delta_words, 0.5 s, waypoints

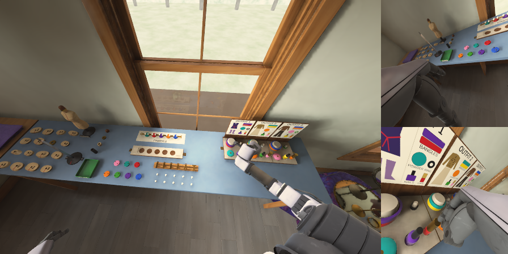R 404 809 390, 11 99 11, 81 -16 57, 0, tips 21 44 80, 20 46 124, 5 44 74, -11 40 66, -27 37 59. L -482 669 -92, 0 100 0, 59 0 -81, 96, tips 15 12 123, 26 -105 124, 5 -106 125, -16 -106 122, -40 -102 103. Base. Camera 908, 0 81 59, 100 0 0

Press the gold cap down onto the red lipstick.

R left 4 up 10 near 44 tipnear 2 ccw 2 tipleft 2t500500500i500501501m500499500r500500500l500500500 L right 0 B500500500
